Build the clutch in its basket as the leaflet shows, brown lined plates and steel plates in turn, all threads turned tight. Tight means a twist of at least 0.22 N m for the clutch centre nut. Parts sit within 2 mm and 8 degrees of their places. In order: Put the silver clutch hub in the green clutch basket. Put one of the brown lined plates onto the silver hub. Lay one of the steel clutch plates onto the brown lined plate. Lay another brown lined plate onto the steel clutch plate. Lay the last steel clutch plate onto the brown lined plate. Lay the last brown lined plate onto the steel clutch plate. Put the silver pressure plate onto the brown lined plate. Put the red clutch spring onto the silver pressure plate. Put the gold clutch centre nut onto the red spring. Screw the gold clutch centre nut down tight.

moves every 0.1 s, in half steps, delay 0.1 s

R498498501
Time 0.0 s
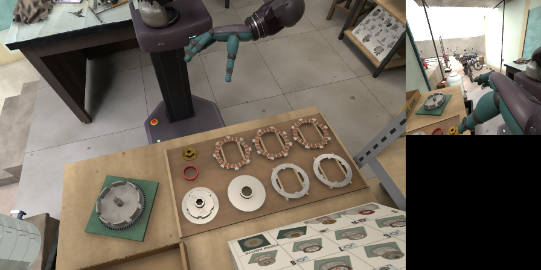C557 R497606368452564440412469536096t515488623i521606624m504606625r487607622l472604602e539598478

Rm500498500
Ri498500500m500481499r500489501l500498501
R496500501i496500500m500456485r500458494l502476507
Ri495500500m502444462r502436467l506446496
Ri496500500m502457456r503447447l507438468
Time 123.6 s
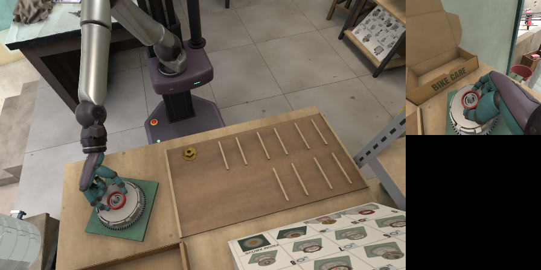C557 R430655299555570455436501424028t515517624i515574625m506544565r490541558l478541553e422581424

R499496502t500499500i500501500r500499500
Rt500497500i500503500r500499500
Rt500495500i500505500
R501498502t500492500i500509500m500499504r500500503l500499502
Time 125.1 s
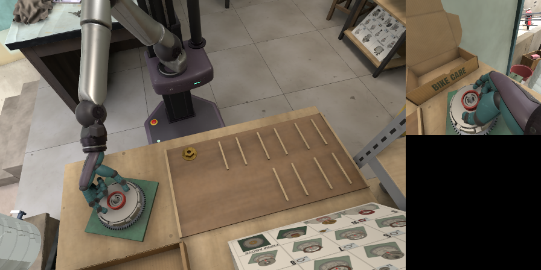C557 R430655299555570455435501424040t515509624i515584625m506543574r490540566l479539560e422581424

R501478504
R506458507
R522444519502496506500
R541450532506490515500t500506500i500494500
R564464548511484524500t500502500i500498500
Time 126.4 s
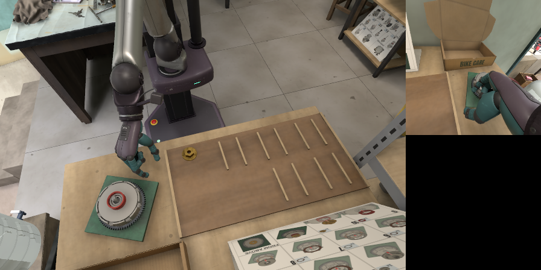C557 R457647320532593480458495409024t515519624i515573625m506544574r490541566l479539560e447570440

R585520565517476537500t500505499i500494499m500500498r500500499l500501499
R581528562517476537500t500499500i500503500m500500502r500500501l501500501
R576538559516478535500
R562544547514482527500
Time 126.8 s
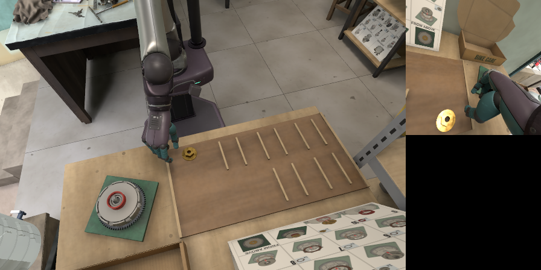C557 R471650332513599493473497404018t515523624i515569625m506543573r490540565l478540559e452569444

R546544535509488516500
R525532520504494507500
hold
hold
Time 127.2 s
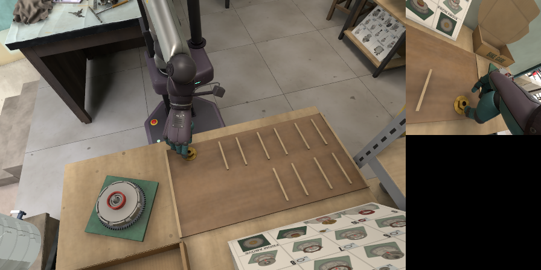C557 R479658339500600500481500402022t515522624i515573625m506544574r490540566l479539559e454569443

hold
hold
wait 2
R498500501e493500496
hold
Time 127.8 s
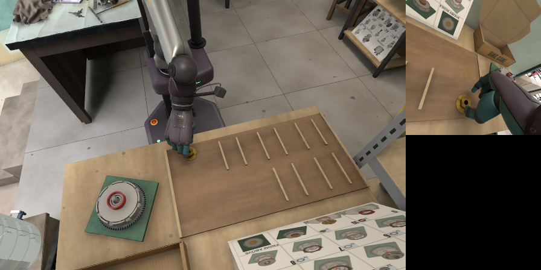C557 R479658339500600500482500402022t515522624i515573625m506544574r490540566l479539559e454569443

R496500501
hold
hold
hold
R497510503500506500500
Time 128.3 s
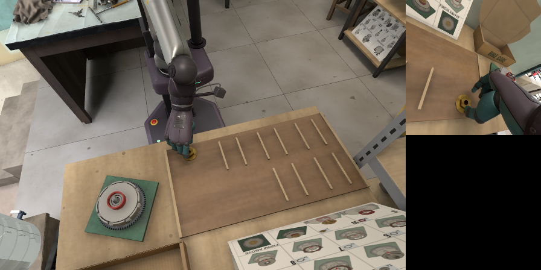C557 R479658339500600500482500402022t515522624i515573625m506544574r490540566l479539559e453569442

R497520505500512500500
R495534506500516500500
R497536505500514500500
R497532505
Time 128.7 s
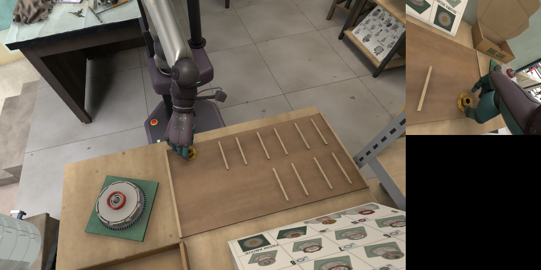C557 R479662339500600500475500403022t515522624i515573625m506544574r490540566l479539559e454570441

R499522502
R499510502
hold
hold
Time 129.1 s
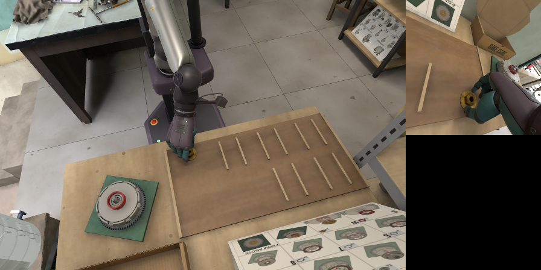C557 R479666340500600500473500404022t515522624i515573625m506544574r490540566l479539559e454570438

Rt500504500i500496500
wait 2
Rt500503500i500497500
Ri500497500
Rt500503500i500497500
Ri500496500
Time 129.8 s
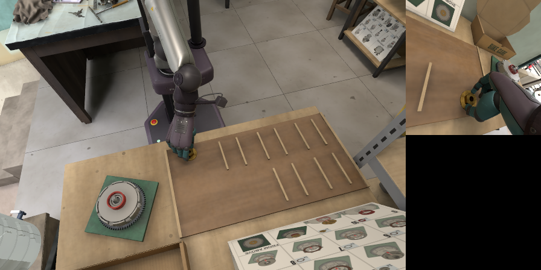C557 R479666340500600500473500404015t515526624i516568625m506544574r490540566l479539559e454570438

Rt500498500
Rt500499500i499500500
Rt500505499i500496499m500500499r500500499l500500499
Rt501509498i501493498m500500497r500500497l500500497
hold
Ri501493498m500500497r500500497
Rm500500497r500500497l501501498
Rm500500497l501501498
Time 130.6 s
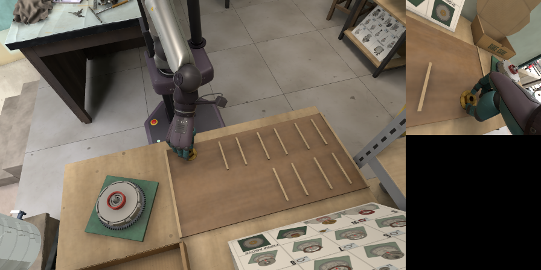C557 R479666340500600500473500404012t515528624i516566625m506544571r490540563l479539557e454570438

Rm500500497r500500497l501501498
R498496501m500500497r500500497l500500498
R498484501
R498466501m500500497r500501497l500500498
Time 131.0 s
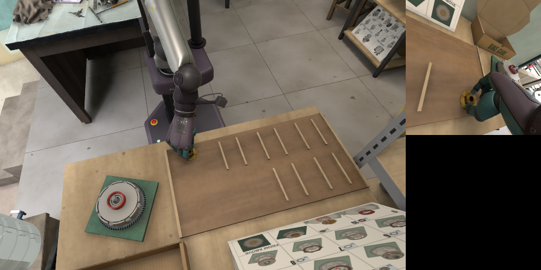C557 R479666340500600500473500404012t515528624i516565625m506544567r490540559l479540554e454570438

R499438502
R498416501m500500497l500501498
R493408496
R481410485m500501498r499501499
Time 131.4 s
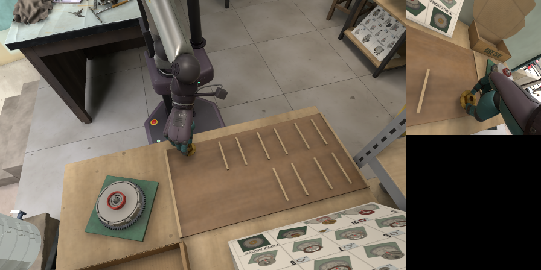C557 R478656340500600500473500404012t515528624i516565625m506544564r490541557l479541552e454569442

R459424466
R437436448
R417456428
R404470420
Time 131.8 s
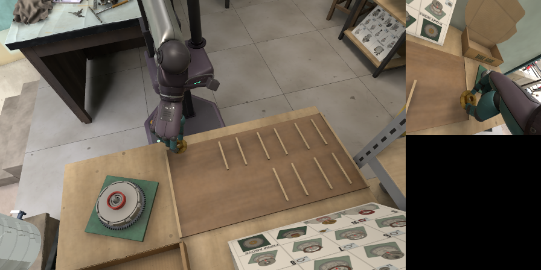C557 R472643333500600500473500404013t515528624i515565625m506545563r490542556l478541551e453569444

R400484415
R398492413
R396498414e462526426
R396500414
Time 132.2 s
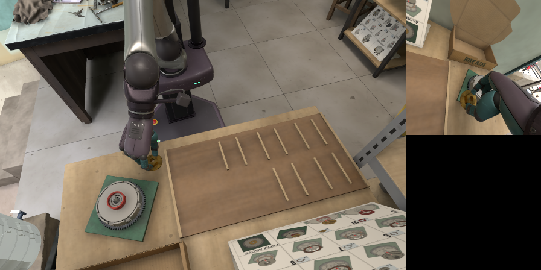C557 R455640319500600500473500404013t515528624i515565625m506545563r490542556l478541551e450571434

R399500417
R406500421
R420504432
R436508446
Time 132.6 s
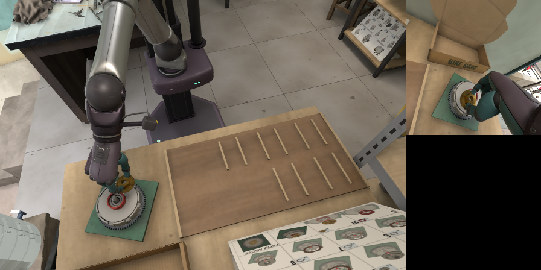C557 R438641304500600501473501404013t515528624i515565625m506545563r490542556l478541551e443577421

R459520466
R478526483
R493522496
R498512501
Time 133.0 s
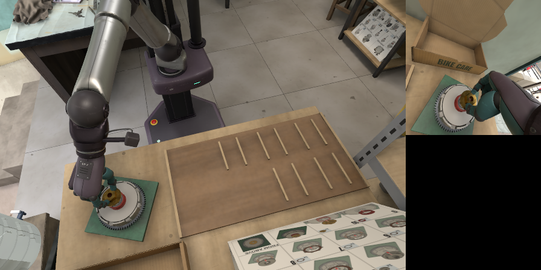C557 R431644298500600500473500404013t515528624i515565625m506545563r490542556l478541551e439582413

hold
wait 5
R501496504
hold
hold
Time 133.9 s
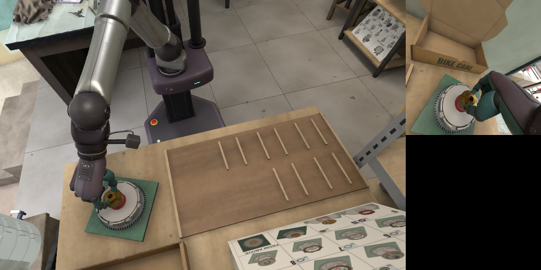C557 R431646298500600500473500404013t515528624i515565625m506545563r490542556l478541551e439582413

R501498502
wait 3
R499498502
R499502502
R499506502
R499508502
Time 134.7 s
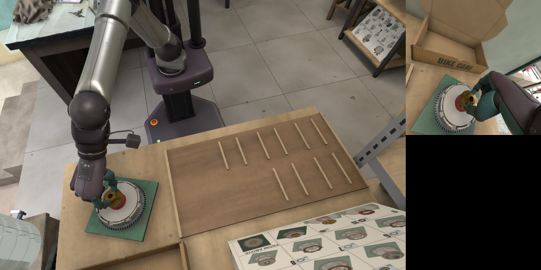C557 R431646298500600500473500404013t515528624i515565625m506545563r490542556l478541551e439582413

R499510502501500502500
R501510502
R501510502
R501510502
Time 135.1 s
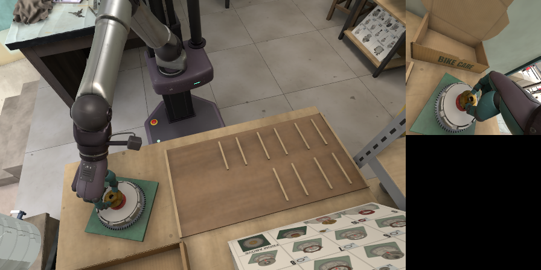C557 R431648298499600500473500404013t515528624i515565625m506545563r490542556l478541551e439582413

R499510502
R501508502
hold
hold
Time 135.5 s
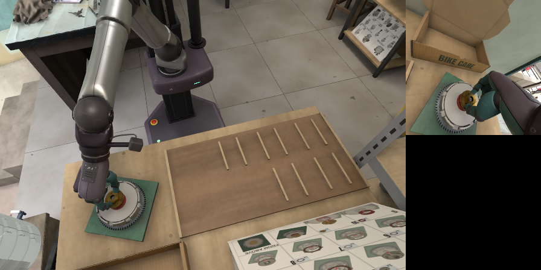C557 R431649298499600500473500404013t515527624i516565625m506545563r490542556l478541551e439582413

R499504502t500506499i500496499r500501500
Rt500502500i500499500
Rt500499500i500501500r500499500
Rt500497500i500503500r500499500
Rt500495500i500505500
R501502502t500491500i500510500m500499505r500500503l500500503
Rt500489501i500511501m500498507r500499504l500499503
Ri500511501m500499509r500499508l500498506
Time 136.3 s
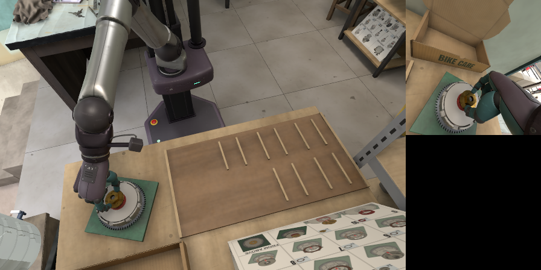C557 R431649298499600500473500404022t515521624i515572625m506544565r490541558l478541553e439582413

Rt500498500i500503500m500500506
Ri500499500m500501504l500500503
R499498502498500501500m500500502r500500502l501500502
R502502508484500503500m500500502
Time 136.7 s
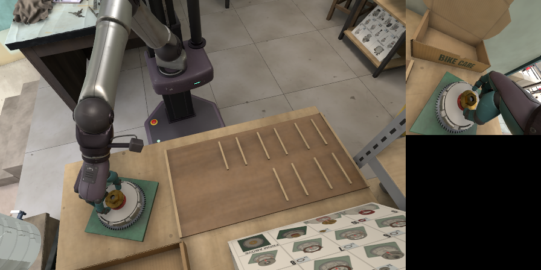C557 R431650298499600500473500404029t516516624i515577625m506544573r490540565l478540558e439582413

R504504513471500506500r500500501
R506506519461500509500l500500501
R504508522460500512500
R497506526471500508500
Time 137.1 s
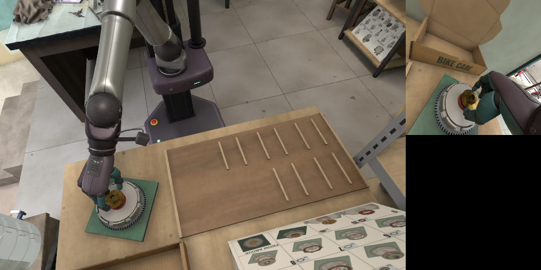C557 R431651299495599484473484405029t515517624i515577625m506543574r490540566l479539559e441579418

R487502533
R483500536
R488500539
R503500539i500495500
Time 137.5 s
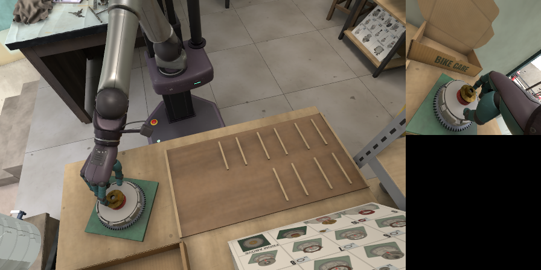C557 R430651304493596475474474407031t515517624i515581626m506543574r490540566l478539559e446575424

R514500535i500492500
R528498525i501490500
R537498514i502489499
R542500500i503490499
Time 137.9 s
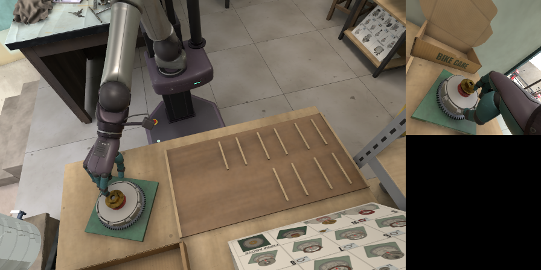C557 R430651309492596475473474408030t515517624i513579626m506543574r490540566l478539559e447573429

R544500485
R533500472
R513500467i500504501
R497500468i500505501
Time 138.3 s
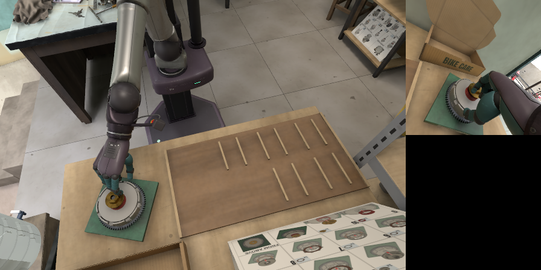C557 R437651307493596475474474407025t515517624i516569624m507543574r490540566l478539559e450573428

R484502473i499508501
R471502479i499510501
R462502490i498510501
R459500504i498509501
